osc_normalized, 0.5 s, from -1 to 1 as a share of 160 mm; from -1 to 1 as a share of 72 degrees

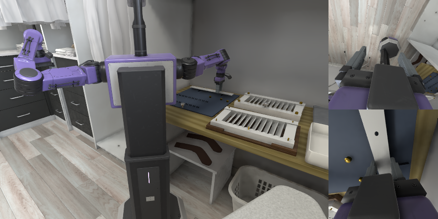R 513 -627 43, 0 0 -100, 69 -72 0, 40. L 147 535 290, 0 0 -100, 77 -64 0, 94. Base. Camera -904 -14 528, 91 -9 -40, -11 -99 -2

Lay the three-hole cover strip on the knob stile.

[-0.002, -0.001, 0.338, 0.000, 0.000, 0.000, 0.35, 0.000, 0.000, 0.000, 0.000, 0.000, 0.000, -1.00, 0.000, 0.000, 0.000]
